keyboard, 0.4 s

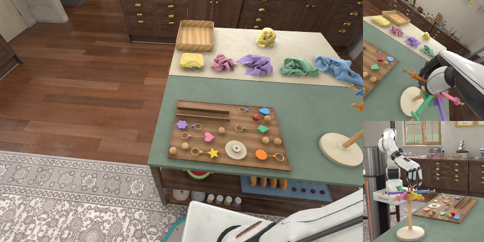R 658 447 409, -9 99 6, 10 -5 99, 6, tips 21 54 176, 33 81 178, 8 81 178, -14 62 79, -31 59 72. Base. Camera 1513, 0 79 62, 100 0 0

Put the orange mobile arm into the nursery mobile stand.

> d1 f11 s2 i2 j1 x6 thumb -1 -9 5 index 1 5 3 middle 1 4 2
